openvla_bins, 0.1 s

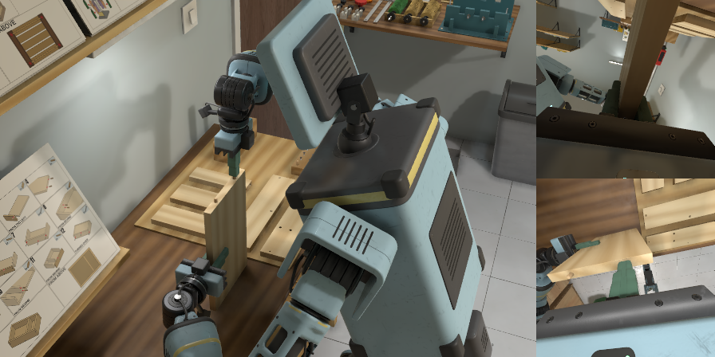R -81 -19 1659, -3 82 58, 39 -53 76, 0. L -118 178 1692, 39 -55 74, -92 -23 31, 18. Base. Camera 1281, 0 -81 -58

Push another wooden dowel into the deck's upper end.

127 129 129 128 128 128 1 128 128 128 128 128 128 0 128 128 128
